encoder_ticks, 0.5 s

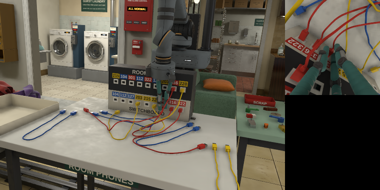R joints -26 31 39 138 -8 13 96, 410 46 67, -15 0 -99, 98 -16 -15, 18. Torso joints 853. Base. Camera 1434 292 396, -92 -30 -26, -32 94 5
1755,2396,2497,3619,1961,2197,3136,18,853,0,0,2048

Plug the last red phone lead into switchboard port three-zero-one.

1754,2395,2496,3619,1961,2197,3137,33,853,0,0,2048
